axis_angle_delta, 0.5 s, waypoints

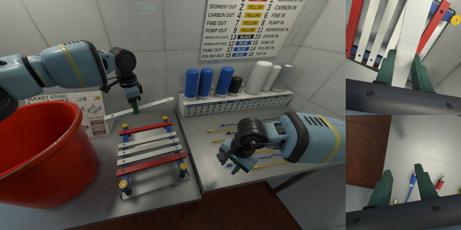R 404 -229 150, 0 0 -100, 79 61 0, 36. L 587 169 304, 0 0 -100, 87 49 0, 25. Base. Head 0 40. Camera 178 0 616, 77 0 -64, 0 -100 0

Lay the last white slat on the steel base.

right position: 0.0 0.0 0.0
left position: 0.9 -1.1 -3.5; rotation: -0.01 0.00 1.00 33.8; gripper: 1.5
base: 0.0 0.0 0.0
